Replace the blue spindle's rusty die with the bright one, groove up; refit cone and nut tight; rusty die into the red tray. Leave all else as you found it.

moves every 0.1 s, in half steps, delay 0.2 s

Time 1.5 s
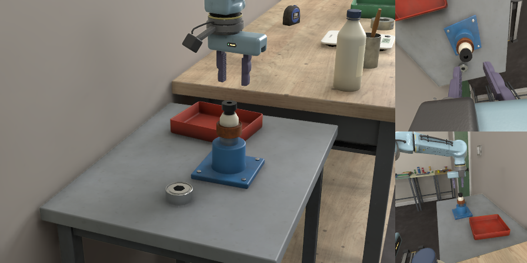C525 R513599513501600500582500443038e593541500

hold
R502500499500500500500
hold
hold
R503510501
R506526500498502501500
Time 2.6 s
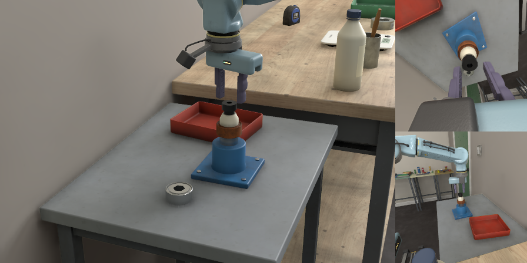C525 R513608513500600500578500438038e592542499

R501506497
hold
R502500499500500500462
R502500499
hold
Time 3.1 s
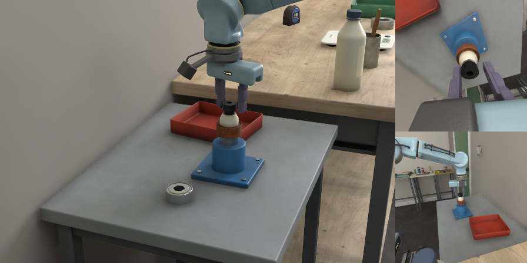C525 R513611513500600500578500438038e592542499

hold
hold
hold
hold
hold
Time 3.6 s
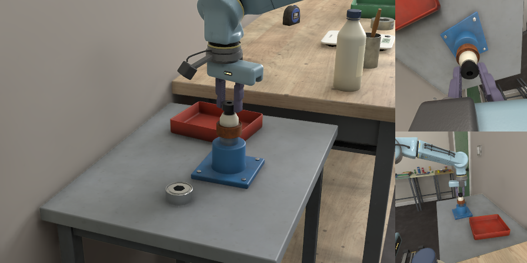C525 R513611513500600500578500438028e592542499

R499500498499492498500
R499500498499484498500
R499500498500476500500
R499500496500468500500
R498500494499454498500
R499500492499438498500
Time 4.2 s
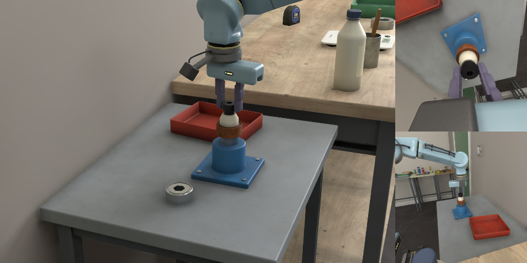C525 R513611513500600500586500449028e592542500

R499500490499418498500
R500500487501402497500
R504500486501394497500
R506500487501394497500
R509502488501394497500
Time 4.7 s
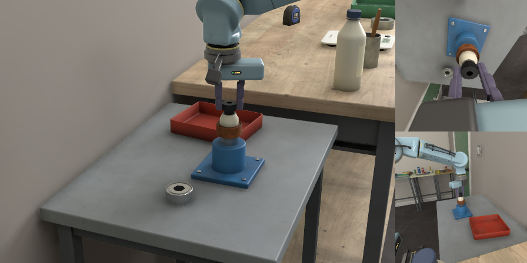C525 R513611510500600500598500519028e592541504

R509502490501394497500
R512502492501392496500
R513502493501394497500
R514502497501394497500
R515502499501394497500
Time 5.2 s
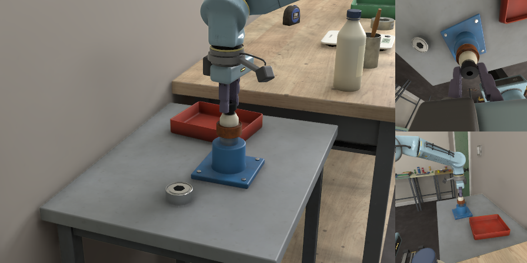C525 R514611508499600499544501590028e594540509

R513502502501394497500
R512502504501394497500
R511502507502394499500
R510502509502394499500
R508502510501394497500
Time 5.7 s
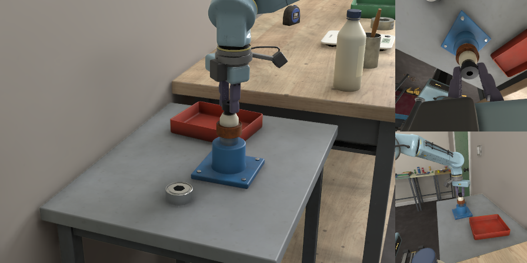C525 R518611508500600500439500579028e597538517

R504502511501396497500
R502502512502398499500
R500502511500398500500
R498502511499398498500
R495504510501400497500
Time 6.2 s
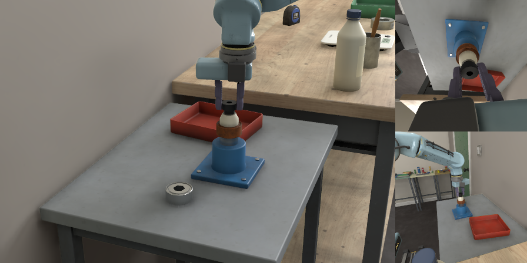C525 R520611511499600500400499492028e598539525

R494504508501414497500
R495504504501432497500
R496504501501460497500
R498504501499486498500
hold
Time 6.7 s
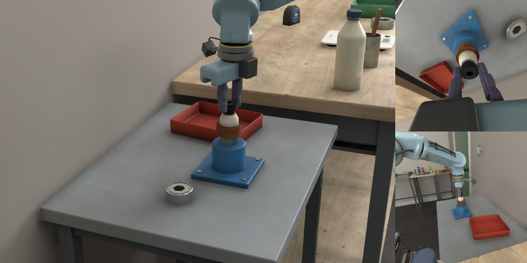C525 R519610514499600500432499427028e597541529

hold
R500500500500500500500
hold
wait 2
R500500500500502500510
R500500500500500500508
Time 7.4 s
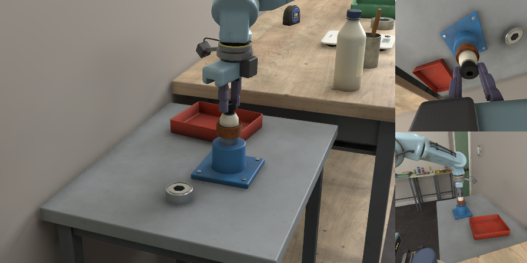C525 R518610514499600500437499422028e597542530

R500500500500500500500
hold
R500500500500504500500
R504502499499524498500
R508502497499550498500
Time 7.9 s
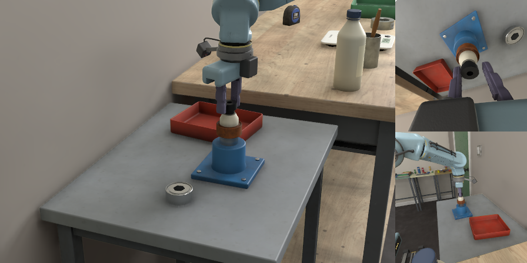C525 R519610514499600500437499423036e597542530

R510502492500576500500
R509500488501592502500
R505500485501598502500
R502500487500600500500
R499500485500604500500
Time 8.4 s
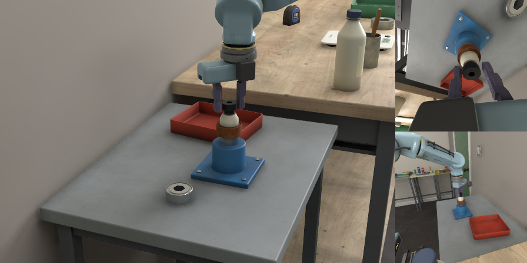C525 R520611512499600500401499484036e598539524

R495498485501604502500
R493498486501604502500
R490500489500604500500
R488500489500606500500
R487502492500608500500
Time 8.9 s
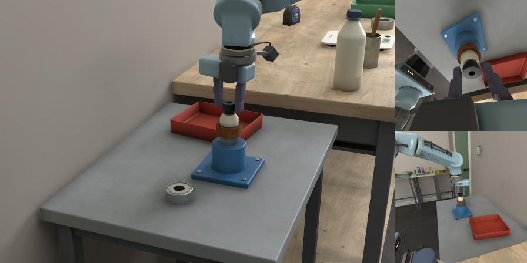C525 R519611508500600500433500574036e597538516

R485500495500610500500
R483500500500612500500
R484500502501610502500
R485500505501610502500
R486500509500608500500
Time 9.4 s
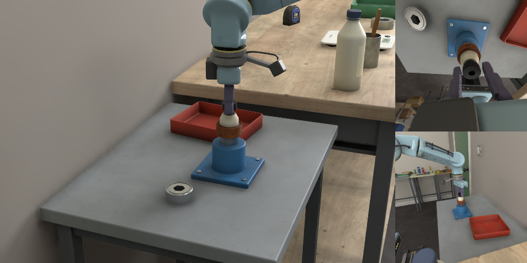C525 R515611507500600500521500598036e595540510

R489500512500610500500
R490500514501612502500
R495500515501610502500
R497500516500610500500
R502500516500612500500
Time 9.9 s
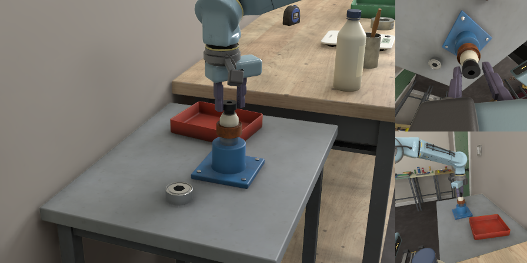C525 R512611510500600500598500521036e591542502

R504500518501612502500
R508500516501610502500
R511498513501610502500
R512498511501610502500e506496481
R515500507499610503500
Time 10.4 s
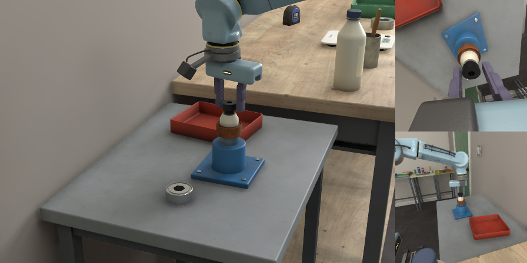C525 R513611514500600500566500425036e591543496

R517500505499606503500
R512500498500584500500
R508500497500558500500
R504500499500530500500
hold
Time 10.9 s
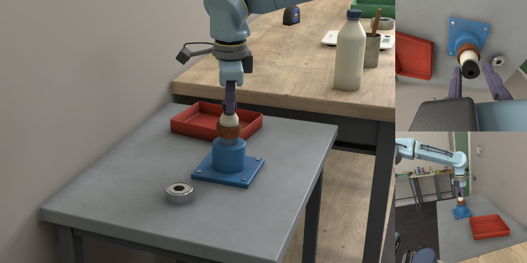C525 R517611515500600500487500401036e592543490

hold
R499500498500498500488
R499500496500494500500
R497502497500474500500
R494502500500450500500
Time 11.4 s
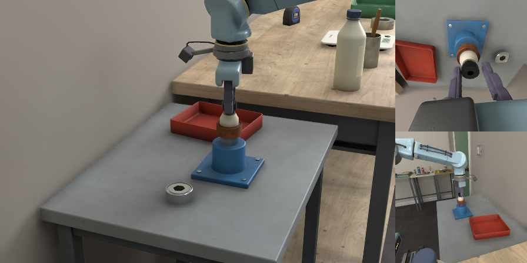C525 R517611514500600500485500401029e593543490

R490502497500422500500
R488502496502400499494
R489502493501392497500
R488502491501388497500
R492502488499388498500
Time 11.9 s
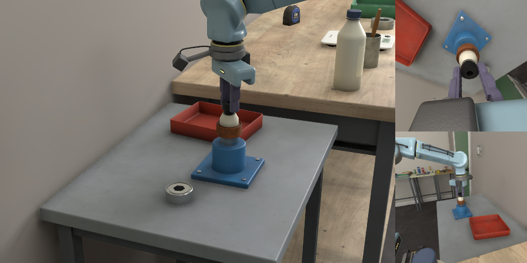C525 R514611514500600500549500413028e592542494

R493502487499388498500
R497502486499388498500
R499502485499388498500
R503504484501388497500
R505504485501390497500
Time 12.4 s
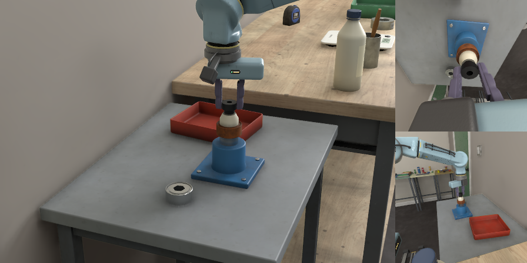C525 R512610511499600500599501511028e592542503

R508504487501390497500
R511504490501390496500
R514504491501390496500
R515504495501388497500
R516504497501388497500
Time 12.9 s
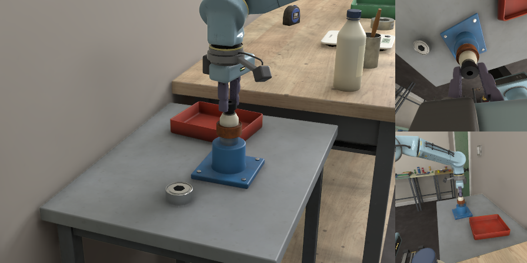C525 R514610508500600500550500587029e594540507

R515504501501388497500
R514504504501392497500
R513504506501394497500
R512504509501394497500
R508504510501394497500
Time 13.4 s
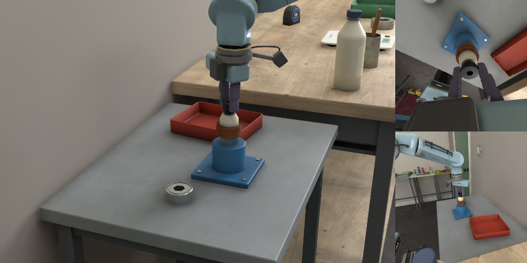C525 R518610508499600500449500586028e596538514

R507504513501392497500
R504504511501396497500
R500504513501398497500
R498504511499400498500
R496504512499398498500
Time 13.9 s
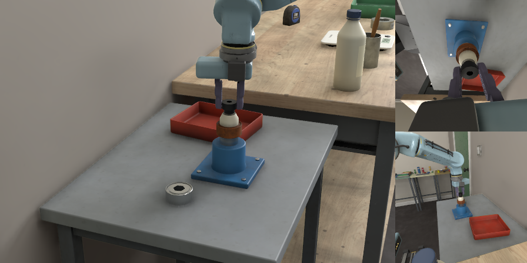C525 R520610511499600500400499494028e598539523

R495504510501404497500
R494504506501420497500
R495506504501442497500
R496506501499472498500
R497506499499492498500
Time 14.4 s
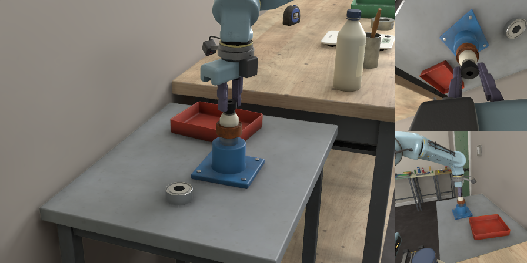C525 R519610514499600500431499428028e597541528

hold
hold
R500500500500500500500
hold
hold
hold
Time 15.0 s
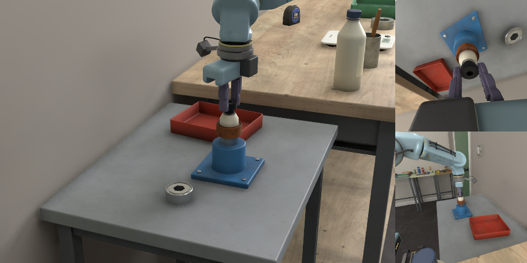C525 R519610514499600500437499422028e597541529

R499500498500500500510
R499500498500500500508
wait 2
R500502500500506500500
R504502499499526498500
R508504497499550498500
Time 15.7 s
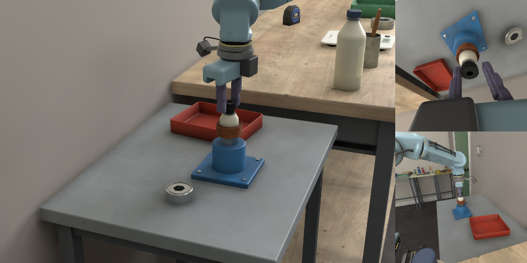C525 R519610514499600500437499422037e597541529

R508504493500574500500
R509500488501592502500
R506498487501600502500
R502500487500600500500
R499500485500602500500
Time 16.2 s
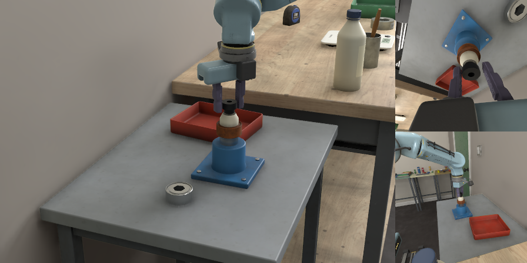C525 R520611512500600500406500466037e598539525

R497500484501604502500
R493498486501604502500
R490500489500606500500
R488500489500606500500
R487500492501608502500
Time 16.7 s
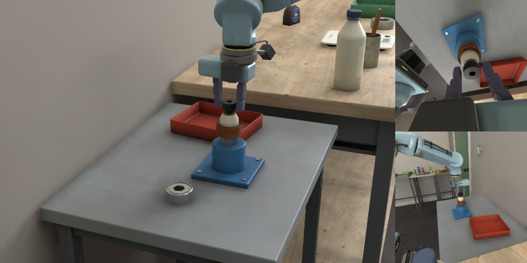C525 R520611508500600500419500559037e598538517

R483500495501608502500
R483500500500610500500
R484500502500612500500
R485500505501610502500
R486500509501610502500
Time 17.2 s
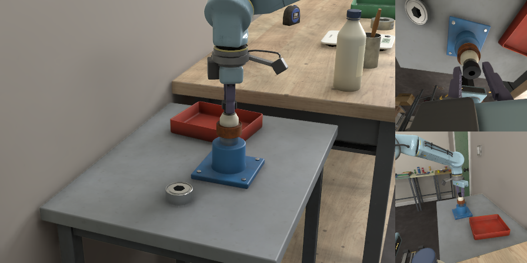C525 R515611507500600500520500598037e594540507

R488502513500612500500
R492500513498610501500
R495498515501610502500
R497498516501612502500
R500502517501610502500
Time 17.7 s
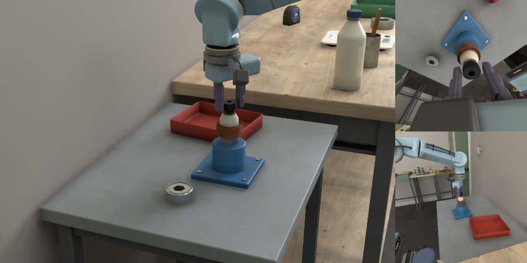C525 R512611510500600500595500531037e591542502

R504502518500610500500
R509500514498610501500
R511498513501610502500
R512498511501612502500
R515500505501612502500
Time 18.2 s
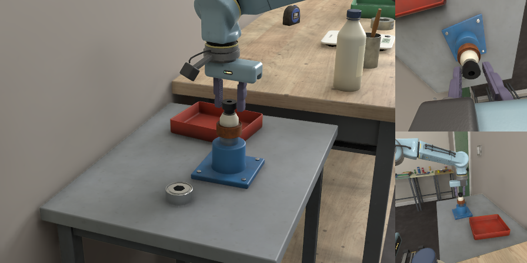C525 R513611514500600500574500433037e591543496

R515500505501602502500
R513498500501584502500
R508500497500560500500
R506500498500530500500
hold
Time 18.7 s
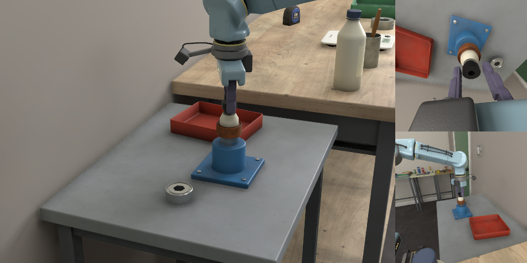C525 R516610515500600500491500400037e592543488

R500500500
hold
hold
R499500498500500500488
R499500496500496500500
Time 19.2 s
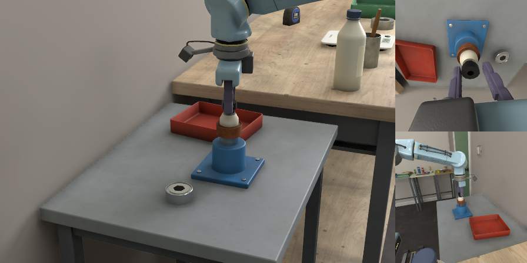C525 R517611515500600500484500401037e592543488

R497500497500474500500
R494500500500448500500
R490500497499422498500
R488500496499400498494
R489500493499390498500
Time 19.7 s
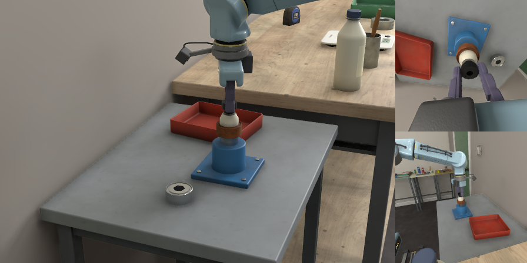C525 R516611514500600500511500401029e592543491

R490502491499388498500
R492502488499388498500
R493502487499390498500
R497502486499390498500
R499502485501388497500
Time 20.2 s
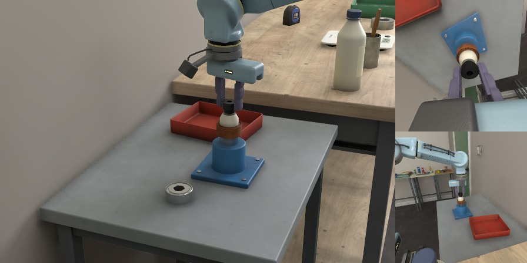C525 R513610512499600500591501459028e592542499

R504502486501388497500
R505502485501390496500
R509502488501392496500
R511502490501390497500
R512502492501390497500
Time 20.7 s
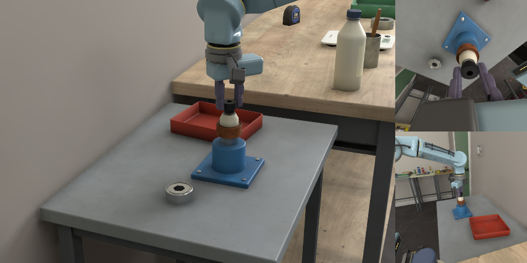C525 R513610509500600500581500559029e593541505

R513502495501390497500
R514502497501390497500
R515502501501390497500
R514502504501392497500
R513502506501392497500
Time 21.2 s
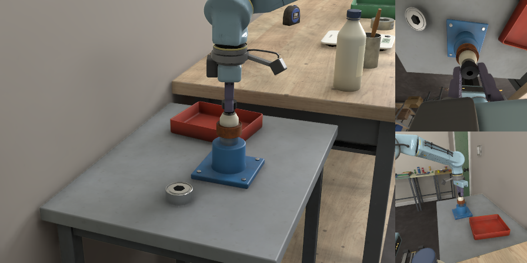C525 R516610507499600500488500599028e596538511

R511502507501392497500
R508502510501394497500
R506504511501396497500
R504504511499398498500
R500504513499398498500
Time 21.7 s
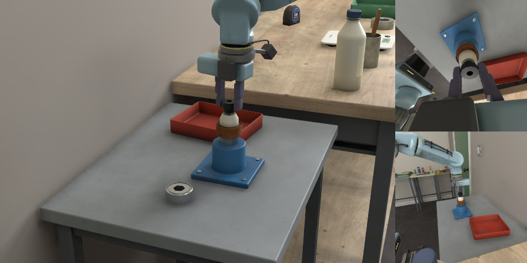C525 R519610509500600500409500542028e598538519

R498504511499398498500e496512535
R495504510501398497500
R494504508501404497500
R494504506499420498500
R495504504499442498500
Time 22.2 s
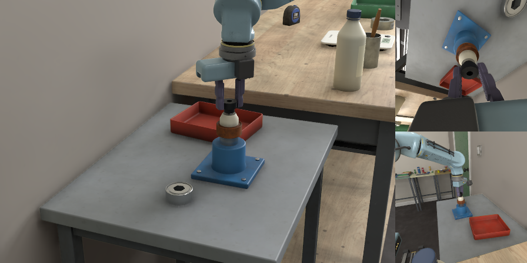C525 R519610513499600500410499457028e598540526

R496504501499472498500
hold
hold
R500500500500500500500
hold
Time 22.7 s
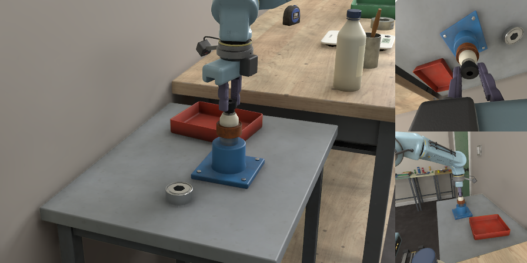C525 R518610514499600500437499422028e597541529

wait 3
R500500500500500500510
R500500500500500500508
hold
hold
R502502499499514498500
R506504498499538498500
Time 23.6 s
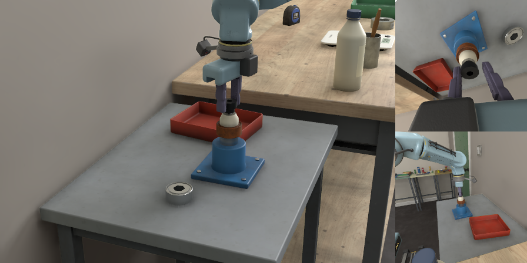C525 R519610514499600500437499422037e597541529

R509502495500564500500
R509500490501584502500
R506500487501596502500
R504500486500602500500
R501498485500600500500
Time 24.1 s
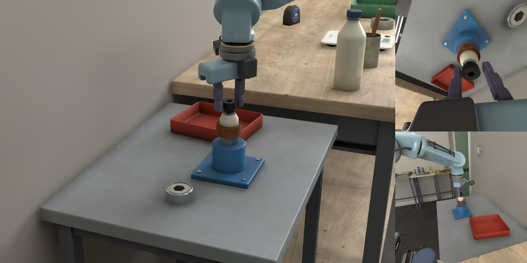C525 R520610513500600500410500456037e598539526

R497498484500602500500
R495500485501606502500
R492502488501606502500
R490500489500604500500
R486500490500608500500
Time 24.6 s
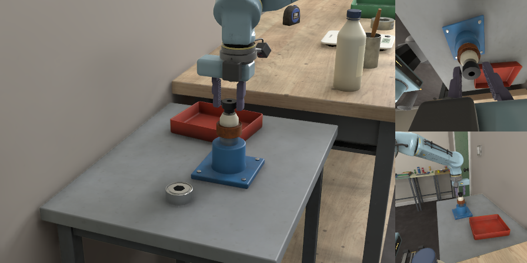C525 R520610508500600500419500559037e598537516

R485500493500610500500
R484500497500610500500
R484500502501610502500
R484500503501610502500
R486498507501610502500
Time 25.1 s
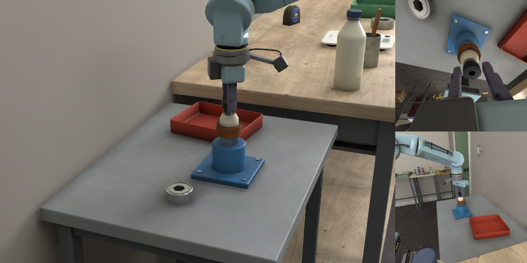C525 R516610507500600500499500600037e595539510

R487500511500610500500
R489500512500610500500
R493500515500610500500
R497500516501610502500
R499500515501610502500
